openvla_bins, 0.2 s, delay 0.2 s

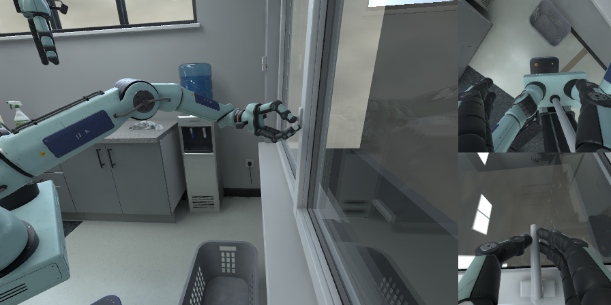R 186 -86 667, 72 20 -67, 15 89 43, 6, tips 0 -15 174, 15 12 178, -15 15 180. L -579 -309 714, 5 93 36, 63 25 -73, 152, tips 0 92 177, 15 -91 178, -15 -91 178. Camera 1338, -4 -93 -36

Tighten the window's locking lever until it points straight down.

129 136 135 150 128 126 0 128 128 128 128 128 128 128 128 128 128 128 128 128 128 128 255 128 128 128 128 128 128 128 128 128
